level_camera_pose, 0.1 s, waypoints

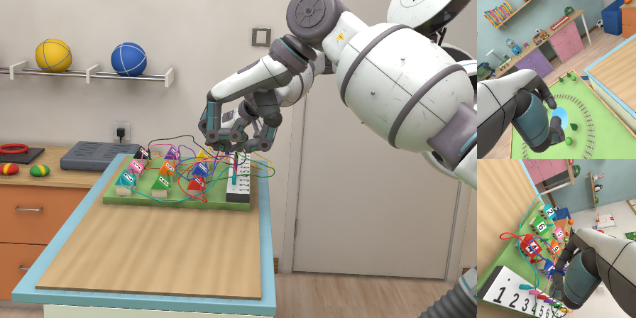R -11 505 1801, 11 79 61, -98 0 17, 0, tips 25 44 133, 27 69 135, 9 55 79. L 11 281 987, 0 100 0, 100 0 -9, 7, tips 24 -38 133, 26 -78 135, 8 -54 93. Base. Camera 688, 1 28 96, 100 -5 0
R497626700511579561402500517000t500500500i500500500m500500500 L503570497500600500600500491007t500500500i500500500m500500500 B500500500

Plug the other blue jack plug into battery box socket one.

R502642700512577563402500518000t501507497i501493496m500500501 L503571497500600500600500491007
